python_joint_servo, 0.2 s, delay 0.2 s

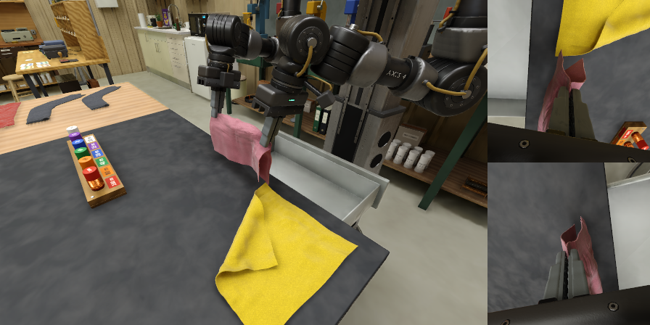R joints 1 -8 -13 109 -32 -97 -58, 428 -78 942, 25 12 -96, -95 -18 -27, 2. L joints -5 4 -25 119 5 -97 -58, 385 127 941, 25 -11 -96, 95 21 22, 3. Torso joints 944. Base. Camera 625 500 1189, -36 -74 -57, -89 45 -2
right.servo_j([0.009, -0.138, -0.235, 1.908, -0.558, -1.696, -1.005])
right.gripper.move(0.002)
left.servo_j([-0.096, 0.064, -0.434, 2.082, 0.088, -1.695, -1.012])
left.gripper.move(0.003)
torso.move(0.944)
base.move(0.000, 0.000, 0.000)

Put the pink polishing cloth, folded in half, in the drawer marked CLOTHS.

right.servo_j([-0.150, -0.115, -0.347, 2.038, -0.574, -1.695, -0.916])
right.gripper.move(0.000)
left.servo_j([-0.280, 0.186, -0.475, 2.250, 0.110, -1.684, -0.949])
left.gripper.move(0.005)
